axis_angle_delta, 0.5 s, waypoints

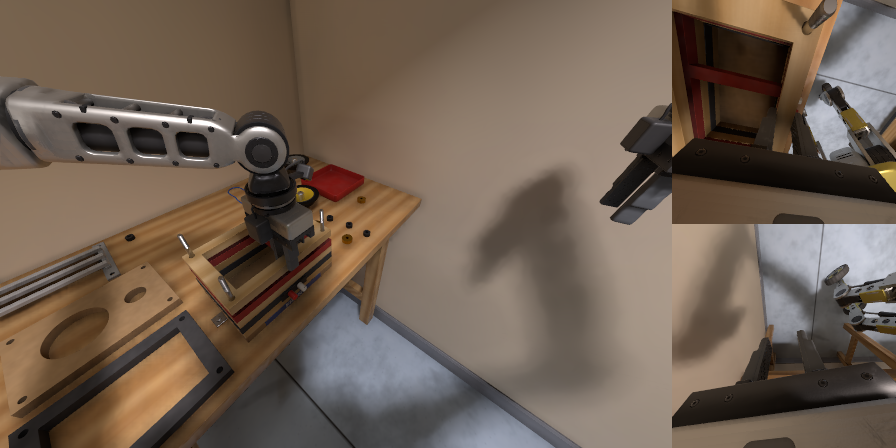R 390 -413 1114, 0 0 -100, -88 47 0, 37. L 394 89 996, -1 0 -100, -64 -77 1, 22. Base. Head 0 40. Camera 125 0 1304, 76 0 -64, 0 -100 0

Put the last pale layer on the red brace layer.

right position: 0.0 0.0 0.0
left position: 0.0 0.0 -1.0; rotation: 0.21 -0.97 -0.08 0.1; gripper: 3.7
base: 0.0 0.0 0.0
